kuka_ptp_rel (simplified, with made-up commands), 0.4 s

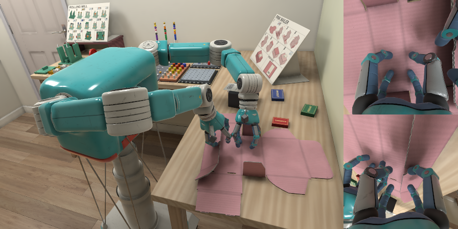R joints 107 34 -96 103 90 -48 -63, 443 31 62, 21 34 -92, -90 42 -5, 50, tips 0 -32 123, 28 0 122, 0 32 123, -31 0 123. L joints 82 41 -74 85 96 -65 107, 525 69 24, 6 -38 -92, -66 -71 25, 51, tips 0 32 123, 31 0 123, 0 -32 123, -31 0 123. Torso joints 381. Base. Camera 647 -653 609, -42 74 -52, 90 43 -11

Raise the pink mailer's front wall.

R: PTP_REL {A1 -1.37, A2 0.18, A3 0.54, A4 -2.58, A5 2.95, A6 0.39, A7 -8.11}
R: GRIP(49.5)
R: SET_index({index_x 3.4, index_y 0.0, index_z -0.2})
L: PTP_REL {A1 -0.02, A2 -0.07, A3 0.01, A4 -0.20, A5 0.06, A6 -0.03, A7 -0.15}
L: GRIP(51.5)
L: SET_ring({ring_x -1.4, ring_y 0.0, ring_z -0.1})
